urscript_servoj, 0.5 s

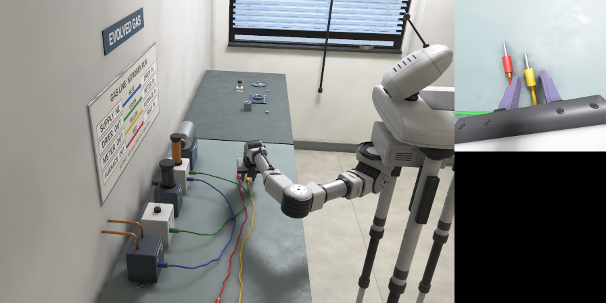R joints -42 92 87 115 -97 -64 10, 687 -219 870, 7 -46 -88, -99 -14 -1, 36. Torso joints 560. Base. Camera 688 1364 1812, 5 -89 -46, -100 -7 2
servoj([-0.7416, 1.6048, 1.5205, 2.0051, -1.7010, -1.1183, 0.1789])
rq_move(173)
set_torso([0.560])
set_base([0.000, 0.000, 0.0000])

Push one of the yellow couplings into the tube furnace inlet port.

servoj([-0.7352, 1.5967, 1.5290, 2.0004, -1.6910, -1.1140, 0.1776])
rq_move(254)
